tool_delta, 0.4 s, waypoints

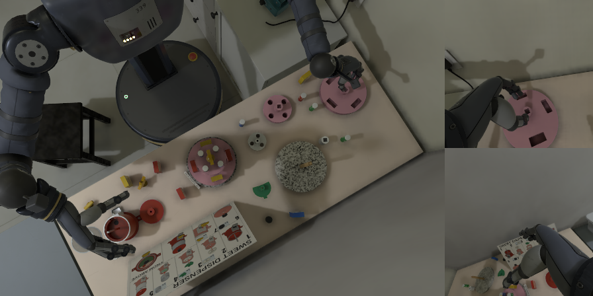R -205 740 -66, 82 54 17, 8 18 -98, 96, tips 15 -12 123, 21 106 124, 4 106 125, -13 107 122, -28 104 102. L 429 1116 368, 29 91 -29, -71 0 -70, 42, tips 15 -18 124, 24 -75 125, 7 -76 125, -10 -40 66, -21 -39 60. Camera 1201, 0 99 13, 100 0 0

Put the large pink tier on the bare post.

R500500500 L496501512500500500501t500499500i500501500m500501500r500500499l501500500
